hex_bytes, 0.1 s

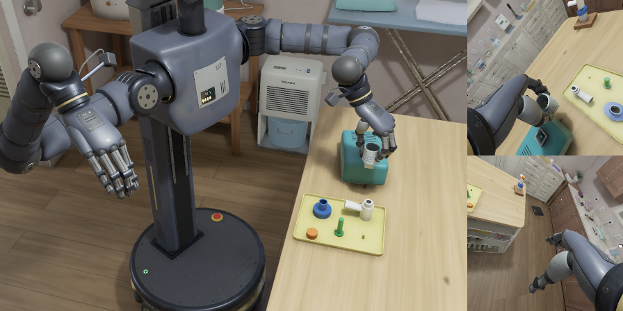R -230 617 725, 0 100 0, 73 0 -68, 96, tips 15 -12 123, 21 106 124, 4 106 125, -13 107 122, -28 104 102. L 343 807 1021, 0 100 0, -79 0 61, 31, tips 15 -24 124, 24 -69 125, 6 -70 125, -10 -42 56, -22 -42 51. Base. Camera 966, 0 62 78, 100 1 0

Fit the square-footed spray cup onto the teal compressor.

8008008008008008000008008008008008008008008008008008008008008008007148767C280B8057CFD46800800800800800800800800800800800800800800800800800800
